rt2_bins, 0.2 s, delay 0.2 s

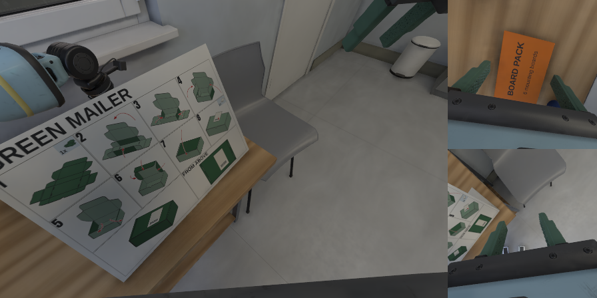R 508 -245 1087, 42 6 -91, 15 -99 1, 56. L 679 265 800, 17 -17 -97, -69 -72 0, 105. Base. Camera 219 -5 1205, 62 -4 -79, -6 -100 0

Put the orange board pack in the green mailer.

0 128 128 128 128 128 128 125 128 128 123 128 128 128 11 128 128 128
